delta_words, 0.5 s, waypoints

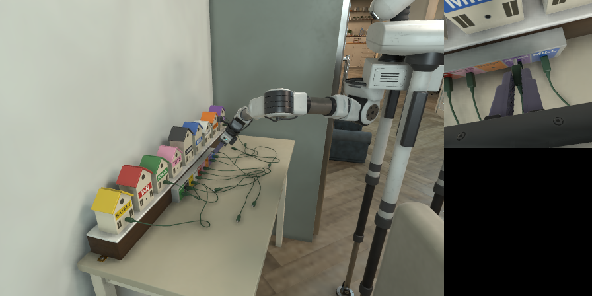R -39 553 1258, -56 81 20, 32 -1 95, 12. Base. Camera 642, -1 40 92, 100 3 0

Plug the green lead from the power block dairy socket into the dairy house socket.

R right 5 up 38 away 99 tipaway 0 close 12 B501500500
